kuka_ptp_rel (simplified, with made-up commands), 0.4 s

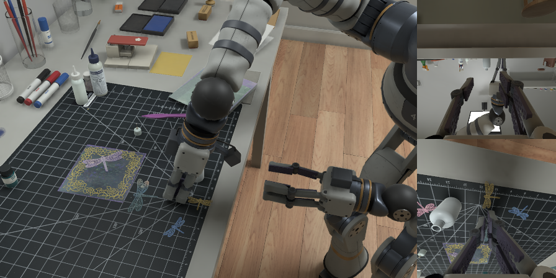R joints 151 6 26 72 -49 -52 81, 590 -179 25, 25 -16 -95, 67 74 5, 4. L joints 37 19 137 124 -162 -27 4, 426 -78 41, 63 -78 0, 78 63 0, 52. Torso joints 344. Camera 856 292 648, -44 -60 -67, -81 59 0

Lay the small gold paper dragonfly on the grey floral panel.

R: PTP_REL {A1 0.66, A2 -0.34, A3 -0.11, A4 1.32, A5 0.28, A6 0.42, A7 1.28}
R: GRIP(7.1)
L: PTP_REL {A1 0.03, A2 -0.04, A3 -0.02, A4 -0.06, A5 0.00, A6 0.00, A7 0.00}
